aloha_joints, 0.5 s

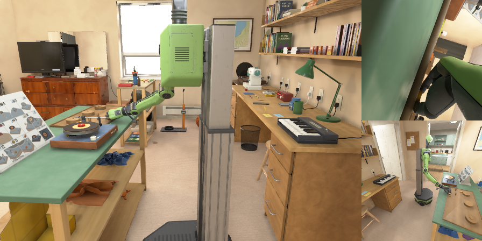R joints 0 44 52 15 -32, 494 -625 22, 54 -77 -35, 82 58 0, 9, tips 15 30 124, 16 65 125, 6 44 70, -10 40 62. Torso joints 749. Base. Camera 121 1089 475, -7 -96 -27, -100 7 0
[0.001, 0.762, 0.911, 0.268, -0.552, 0.10, 0.015, 0.030, 0.124, 0.016, 0.065, 0.125, 0.006, 0.044, 0.070, -0.010, 0.040, 0.062, 0.749, 0.000, 0.000, 0.000]

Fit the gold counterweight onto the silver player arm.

[-0.040, 0.799, 0.983, 0.236, -0.520, 0.00, 0.016, 0.045, 0.120, 0.017, 0.051, 0.120, 0.006, 0.044, 0.064, -0.010, 0.041, 0.058, 0.749, 0.000, 0.000, 0.000]
